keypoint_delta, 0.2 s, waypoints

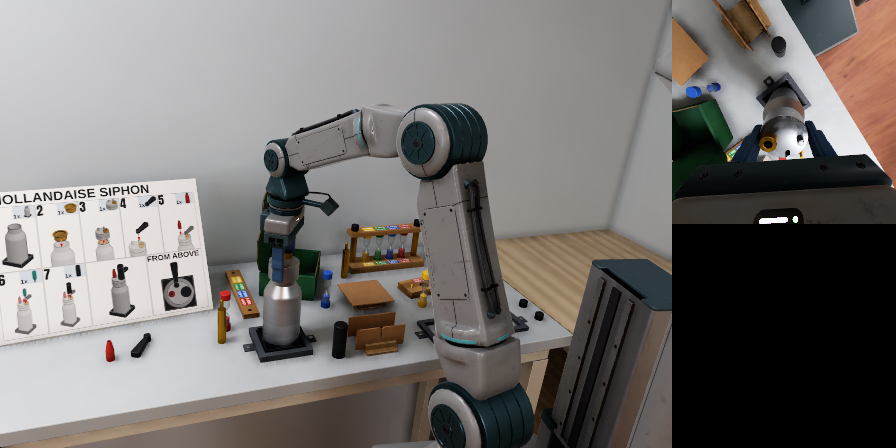R -67 511 1005, 0 100 0, -21 0 -98, 59. Base. Camera 689, 3 38 93, 100 -7 0

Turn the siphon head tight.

R500500500530500475473500525 B500500500
